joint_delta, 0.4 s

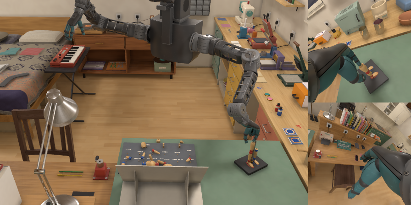R joints 107 79 -67 104 -93 94 -156, 478 -434 610, 0 0 -100, 100 0 0, 96, tips 15 -12 123, 21 106 124, 4 106 125, -13 107 122. L joints 95 78 -121 78 -109 90 -34, 398 690 198, 9 5 -99, 77 -64 4, 18, tips 15 -23 125, 15 -70 125, 6 -43 74, -10 -40 66. Torso joints 764. Base. Camera 1710 885 1186, -73 -45 -52, -52 85 0

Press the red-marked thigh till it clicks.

Rt500500500 L494494499492503494500499t500501500i500500501m500500500r500500500 B500500500
